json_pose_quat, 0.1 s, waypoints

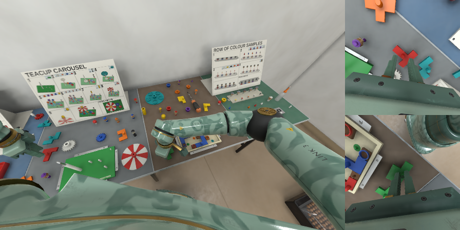R 317 75 28, 0 -1 -100, -98 19 0, 11. L 198 655 55, -2 1 -100, 61 79 -1, 28. Base. Camera 133 14 582, 59 11 -80, 19 -98 0
{"right": {"position": [0.317, 0.075, 0.028], "rotation": [0.001, 0.637, -0.771, 0.003], "gripper": 0.011}, "left": {"position": [0.198, 0.655, 0.055], "rotation": [0.011, -0.323, -0.946, 0.000], "gripper": 0.028}, "base": [0.000, 0.000, 0.000]}

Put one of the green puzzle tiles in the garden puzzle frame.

{"right": {"position": [0.322, 0.072, 0.056], "rotation": [0.001, 0.637, -0.771, 0.006], "gripper": 0.000}}
